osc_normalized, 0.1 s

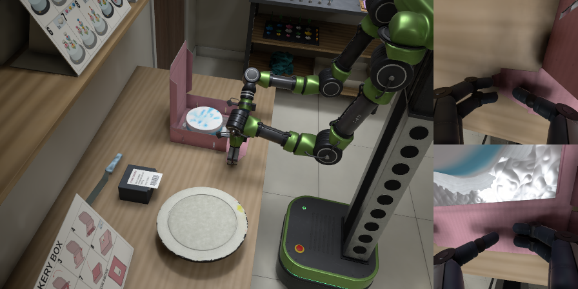R 532 -39 5, 0 20 -98, 3 -98 -20, 20, tips 0 -19 129, 12 19 131, -12 18 131. L 526 172 6, 0 18 -98, 3 -98 -18, 24, tips 0 19 130, 12 -27 134, -12 -18 130. Base. Camera 361 1400 1221, 14 -72 -68, -97 -24 5

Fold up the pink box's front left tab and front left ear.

[-0.002, 0.002, 0.001, 0.000, 0.000, 0.000, 0.54, 0.000, 0.000, 0.000, 0.000, 0.000, 0.000, 0.000, 0.000, 0.000, 0.000, -0.014, -0.004, -0.055, 0.001, 0.011, 0.62, 0.000, 0.000, 0.000, 0.000, 0.009, -0.009, 0.000, 0.000, 0.000, 0.000, 0.000, 0.000]
